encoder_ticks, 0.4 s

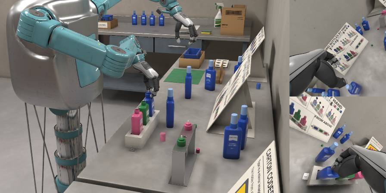R joints 70 -5 -93 98 37 -115 124, 375 56 145, 1 1 -100, 88 -48 0, 0, tips 24 44 121, 21 55 123, 4 62 125. L joints -18 109 17 112 95 -43 17, 455 383 308, 0 0 -100, -97 26 0, 48, tips 15 -15 124, 21 -78 125, 4 -78 125. Torso joints 437. Base. Camera 761 -1314 649, -27 90 -34, 96 29 -1
2842,1995,989,3165,2466,739,3464,0,24,44,121,21,55,123,4,62,125,1845,3288,2241,3323,3125,1555,2244,48,15,-15,124,21,-78,125,4,-78,125,437,0,0,2048

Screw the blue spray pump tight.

2839,1999,989,3173,2471,734,3465,38,14,19,124,21,73,125,4,73,125,1853,3284,2238,3328,3121,1551,2248,48,15,-15,124,21,-78,125,4,-78,125,437,0,0,2048
